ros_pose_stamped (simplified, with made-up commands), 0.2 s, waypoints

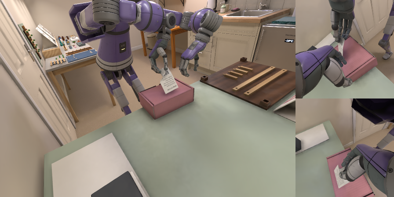R 465 -53 973, 65 -18 -74, -67 -61 -43, 17, tips 15 31 124, 21 63 125, 4 64 125, -13 62 122. L 538 58 938, 2 6 -100, 30 95 7, 47, tips 15 -16 124, 21 -78 125, 4 -77 125, -12 -78 121. Base. Camera 949 -505 1261, -68 48 -56, 64 75 -14
right_pose: {position: {x: 0.4655, y: -0.0535, z: 0.9725}, orientation: {x: -0.825, y: 0.436, z: -0.351, w: 0.075}}
right_gripper: {position: 0.0169}
right_thumb: {thumb_x: 0.0150, thumb_y: 0.0314, thumb_z: 0.1241}
right_index: {index_x: 0.0208, index_y: 0.0627, index_z: 0.1253}
right_middle: {middle_x: 0.0037, middle_y: 0.0641, middle_z: 0.1253}
right_ring: {ring_x: -0.0125, ring_y: 0.0623, ring_z: 0.1219}
left_pose: {position: {x: 0.5383, y: 0.0581, z: 0.9378}, orientation: {x: 0.151, y: 0.988, z: 0.033, w: 0.005}}
left_gripper: {position: 0.0471}
left_thumb: {thumb_x: 0.0150, thumb_y: -0.0157, thumb_z: 0.1243}
left_index: {index_x: 0.0211, index_y: -0.0780, index_z: 0.1253}
left_middle: {middle_x: 0.0043, middle_y: -0.0775, middle_z: 0.1251}
left_ring: {ring_x: -0.0122, ring_y: -0.0784, ring_z: 0.1215}
base: {forward: 0.0000, left: 0.0000, turn_left: 0.000}

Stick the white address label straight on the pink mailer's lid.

right_pose: {position: {x: 0.4707, y: -0.0551, z: 0.9609}, orientation: {x: -0.825, y: 0.437, z: -0.351, w: 0.075}}
right_gripper: {position: 0.0172}
right_thumb: {thumb_x: 0.0149, thumb_y: 0.0315, thumb_z: 0.1241}
right_index: {index_x: 0.0207, index_y: 0.0625, index_z: 0.1252}
right_middle: {middle_x: 0.0032, middle_y: 0.0642, middle_z: 0.1249}
left_pose: {position: {x: 0.5385, y: 0.0582, z: 0.9374}, orientation: {x: 0.151, y: 0.988, z: 0.033, w: 0.005}}
left_gripper: {position: 0.0470}
left_thumb: {thumb_x: 0.0151, thumb_y: -0.0156, thumb_z: 0.1243}
left_index: {index_x: 0.0211, index_y: -0.0782, index_z: 0.1253}
left_middle: {middle_x: 0.0043, middle_y: -0.0777, middle_z: 0.1255}
left_ring: {ring_x: -0.0123, ring_y: -0.0784, ring_z: 0.1214}
